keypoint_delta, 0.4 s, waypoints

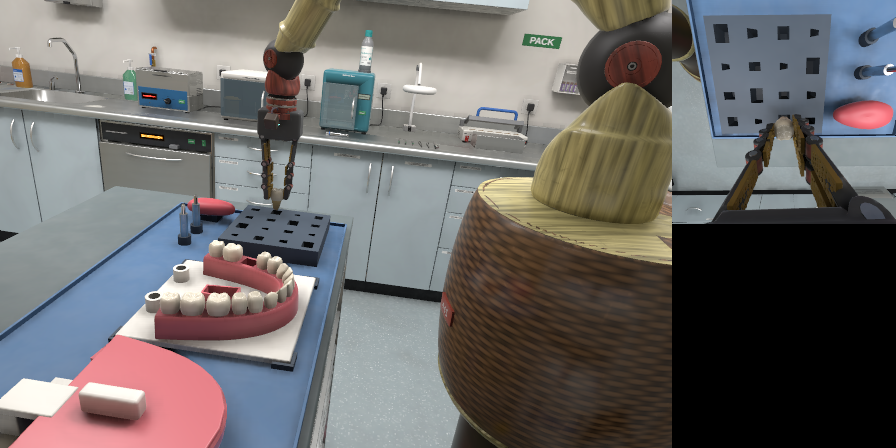R -104 307 925, 0 100 0, -100 0 7, 27. Base. Camera 404, 4 38 92, 100 -10 0

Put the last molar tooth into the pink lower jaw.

R497455450474499508529500492 B500500500
